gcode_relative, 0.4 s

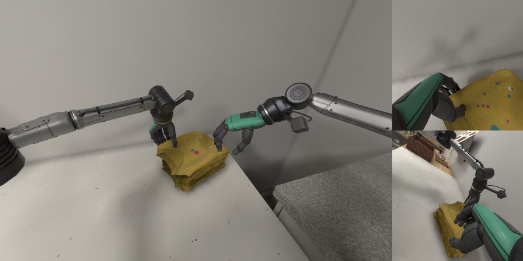R 520 -113 985, 5 20 -98, 23 95 21, 32, tips 15 23 124, 21 70 126, 4 71 126, -13 71 122, -28 73 109. L 643 75 918, -7 -26 -96, -79 -58 21, 34, tips 16 -26 123, 21 -73 125, 4 -77 125, -13 -75 122, -27 -76 109. Base. Head -2 22. Camera 172 -3 1271, 85 -3 -53, -3 -100 1

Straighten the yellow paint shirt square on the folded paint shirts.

T1 G91 G1 X0.0 Y0.0 Z0.0 A0.0 B0.0 C0.0 S32.0
T2 G91 G1 X-3.3 Y-2.5 Z0.6 A0.0 B0.0 C0.0 S19.6
T2 M100 (thumb) 0.0 -5.6 -0.2
T2 M100 (index) 0.0 4.3 -0.6
T2 M100 (middle) 0.0 4.4 -0.6
T2 M100 (ring) 0.0 5.6 0.1
T2 M100 (little) -0.1 4.6 0.0
